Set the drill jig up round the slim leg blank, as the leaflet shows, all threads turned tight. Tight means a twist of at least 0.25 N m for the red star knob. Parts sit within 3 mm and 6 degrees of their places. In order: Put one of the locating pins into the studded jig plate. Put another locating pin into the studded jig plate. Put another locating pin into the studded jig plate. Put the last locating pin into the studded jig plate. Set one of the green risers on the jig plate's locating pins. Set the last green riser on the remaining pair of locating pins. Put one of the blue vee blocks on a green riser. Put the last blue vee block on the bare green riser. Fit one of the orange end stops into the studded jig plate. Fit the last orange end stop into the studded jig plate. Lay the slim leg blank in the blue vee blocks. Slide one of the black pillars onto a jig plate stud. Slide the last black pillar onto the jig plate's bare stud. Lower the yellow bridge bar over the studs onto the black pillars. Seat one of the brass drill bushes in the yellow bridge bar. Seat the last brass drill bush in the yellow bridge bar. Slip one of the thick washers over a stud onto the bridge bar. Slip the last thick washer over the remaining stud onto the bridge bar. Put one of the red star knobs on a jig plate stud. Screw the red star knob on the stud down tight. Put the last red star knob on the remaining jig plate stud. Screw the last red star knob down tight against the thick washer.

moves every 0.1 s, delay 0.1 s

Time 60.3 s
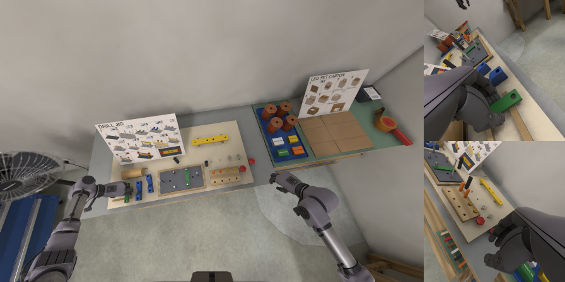C566 R581685273500600500443500582022t515529624i522566626m505565625r489540566l473538560e613626175 L376723265500600500401500483022t515472625i522436626m505436625r489460566l473462560e387631207 E500566

Lt501491498i500502499m500502499r500500499l500500499
Lt502484496i500503498m500503498r500500497l500500497
Lt501485496i500506498m500505498
Lt501486496i499508498m500507497r500500497
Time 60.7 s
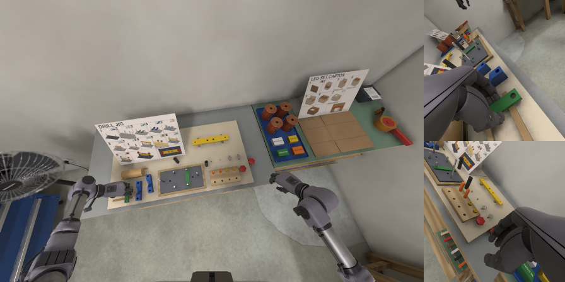C566 R581685273500600500443500582022t515529624i522566626m505565625r489540566l473538560e613626175 L376723265500600500401500483020t515469624i522435625m505435625r489460564l473462557e387631207 E500566

L500498500r500500497l500500498
L500489500l500500498
L503479499r500500497l500500498
L515472495r500499497l500500498
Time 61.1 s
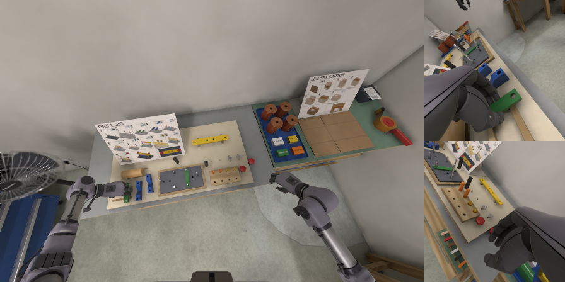C566 R581685273500600500443500582022t515529624i522566626m505565625r489540566l473538560e613626175 L376720265500600500401500483019t515470624i522435625m505435625r489460561l473462555e386630206 E500566

L531472490
L545480485r500499498l500499498
L552490483
L555495482r500499498l500499498
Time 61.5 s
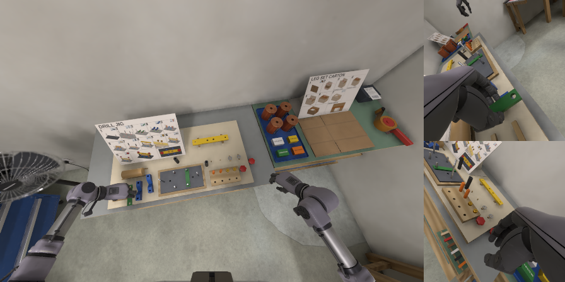C566 R581685273500600500443500582022t515529624i522566626m505565625r489540566l473538560e613626176 L390710260499600500401499483019t515470624i522435625m505435625r488459558l473462553e379621193 E500566

L556496482
L555496483
L556496485r500499499l500499499
L555496493500500499500
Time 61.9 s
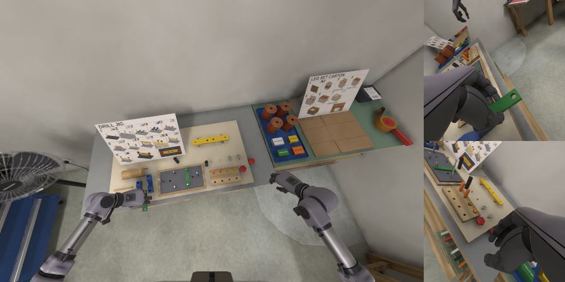C566 R581685273500600500443500582022t515529624i522566626m505565625r489540566l473538560e613626175 L416708252499600500401499483019t515470624i522435625m505435625r488458556l472461551e387625179 E500566

L554496504
L548496522
L541496537
L531496548
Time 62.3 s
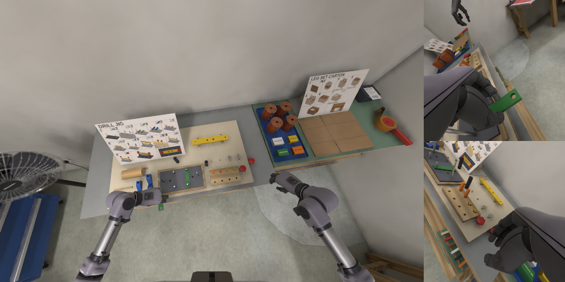C566 R581685273500600500443500582022t515529624i522566626m505565625r489540566l473538560e613626175 L436706260500600500402500483019t515470624i522435625m505435625r488457555l472460551e411642180 E500566

L522497550
L517499550
L515502544
L509509528
